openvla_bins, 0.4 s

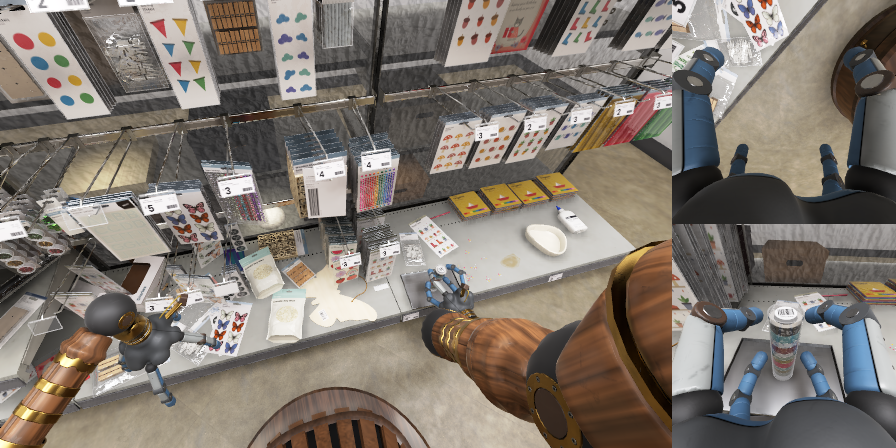R 413 212 1190, -25 -60 76, 74 39 54, 85, tips 0 -53 179, 53 0 179, 1 52 179, -52 0 179. L -437 353 797, 0 63 78, 97 -20 16, 195, tips 0 110 179, 110 0 179, 0 -110 179, -110 0 179. Camera 1325, 0 -63 -78

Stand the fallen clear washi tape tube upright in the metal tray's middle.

136 148 106 128 128 128 143 128 121 128 134 128 128 128 134 128 122 128 128 128 128 128 128 128 128 255 128 128 128 128 128 128 128 128 128 128 128 128
